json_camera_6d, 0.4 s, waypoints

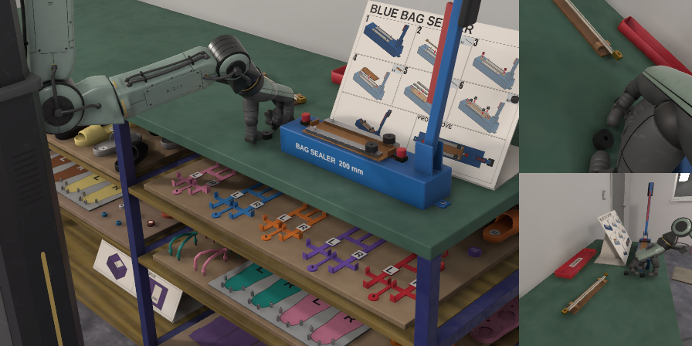R 19 -80 1873, 7 87 49, 63 -42 65, 22, tips 23 27 128, 23 84 130, 8 52 83, -14 51 73. Base. Camera 795, -5 -89 -46
{"arm": {"position": [0.019, -0.080, 1.873], "rotation": [-0.777, -0.258, 0.574, 0.625, -0.425, 0.655], "gripper": 0.022, "thumb": [0.023, 0.027, 0.128], "index": [0.023, 0.084, 0.130], "middle": [0.008, 0.052, 0.083], "ring": [-0.014, 0.051, 0.073]}, "base": [0.000, 0.000, 0.000]}

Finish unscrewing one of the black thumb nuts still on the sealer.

{"arm": {"position": [0.044, -0.123, 1.831], "rotation": [-0.701, -0.300, 0.646, 0.709, -0.392, 0.587], "gripper": 0.034, "thumb": [0.020, 0.018, 0.137], "index": [0.021, 0.093, 0.136], "middle": [0.008, 0.052, 0.089], "ring": [-0.013, 0.048, 0.079]}, "base": [0.000, 0.000, 0.000]}
